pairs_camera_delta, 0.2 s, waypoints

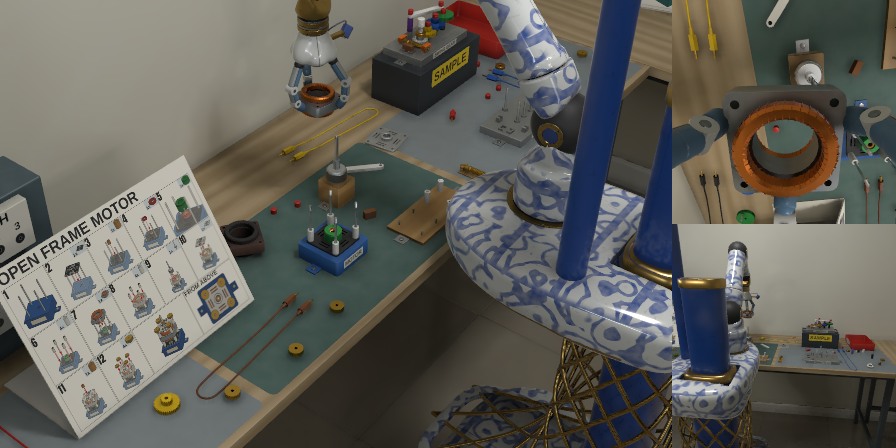R -43 -249 1980, 0 79 61, 26 59 -76, 75, tips 0 -50 146, 45 25 147, -30 19 146. Base. Camera 1257, 0 -79 -61

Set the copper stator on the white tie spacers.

position x=+1 y=-2 z=-3 rotation rx=+0.1 ry=+0.0 rz=+0.0 grip=-15 thumb thumb_x=+1 thumb_y=+29 thumb_z=-7 index index_x=-31 index_y=-30 index_z=-13 middle middle_x=+17 middle_y=-11 middle_z=-6 | base forward=-27 left=+31 turn_left=+0.1
